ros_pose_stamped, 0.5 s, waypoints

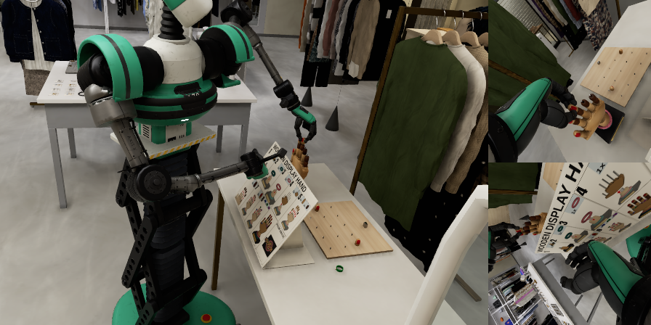R 124 290 276, -78 63 4, 25 37 -89, 28, tips 15 25 124, 21 69 125, 4 68 125, -12 69 122, -28 71 109. L 123 581 265, 5 2 -100, -86 -50 -6, 7, tips 15 -35 124, 24 -56 125, 6 -58 125, -11 -43 56, -22 -42 51. Base. Camera 909 -697 937, -57 67 -48, 72 69 10
right_pose: {position: {x: 0.1242, y: 0.2899, z: 0.2760}, orientation: {x: -0.540, y: -0.432, z: 0.154, w: 0.706}}
right_gripper: {position: 0.0280}
right_thumb: {thumb_x: 0.0150, thumb_y: 0.0253, thumb_z: 0.1243}
right_index: {index_x: 0.0210, index_y: 0.0685, index_z: 0.1254}
right_middle: {middle_x: 0.0041, middle_y: 0.0681, middle_z: 0.1249}
right_ring: {ring_x: -0.0124, ring_y: 0.0686, ring_z: 0.1217}
right_little: {little_x: -0.0276, little_y: 0.0709, little_z: 0.1092}
left_pose: {position: {x: 0.1231, y: 0.5805, z: 0.2654}, orientation: {x: -0.867, y: 0.497, z: -0.017, w: 0.024}}
left_gripper: {position: 0.0071}
left_thumb: {thumb_x: 0.0146, thumb_y: -0.0347, thumb_z: 0.1237}
left_index: {index_x: 0.0243, index_y: -0.0558, index_z: 0.1252}
left_middle: {middle_x: 0.0064, middle_y: -0.0578, middle_z: 0.1250}
left_ring: {ring_x: -0.0106, ring_y: -0.0428, ring_z: 0.0559}
left_little: {little_x: -0.0222, little_y: -0.0420, little_z: 0.0508}
base: {forward: 0.0000, left: 0.0000, turn_left: 0.000}

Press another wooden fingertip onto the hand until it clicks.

right_pose: {position: {x: 0.1246, y: 0.2903, z: 0.2756}, orientation: {x: -0.540, y: -0.432, z: 0.154, w: 0.706}}
right_gripper: {position: 0.0283}
right_thumb: {thumb_x: 0.0150, thumb_y: 0.0251, thumb_z: 0.1243}
right_middle: {middle_x: 0.0041, middle_y: 0.0683, middle_z: 0.1253}
right_ring: {ring_x: -0.0125, ring_y: 0.0686, ring_z: 0.1218}
right_little: {little_x: -0.0276, little_y: 0.0713, little_z: 0.1092}
left_pose: {position: {x: 0.1230, y: 0.5806, z: 0.2651}, orientation: {x: -0.867, y: 0.498, z: -0.017, w: 0.022}}
left_gripper: {position: 0.0119}
left_thumb: {thumb_x: 0.0148, thumb_y: -0.0315, thumb_z: 0.1240}
left_index: {index_x: 0.0240, index_y: -0.0586, index_z: 0.1252}
left_middle: {middle_x: 0.0064, middle_y: -0.0598, middle_z: 0.1250}
left_ring: {ring_x: -0.0108, ring_y: -0.0430, ring_z: 0.0556}
left_little: {little_x: -0.0217, little_y: -0.0420, little_z: 0.0507}
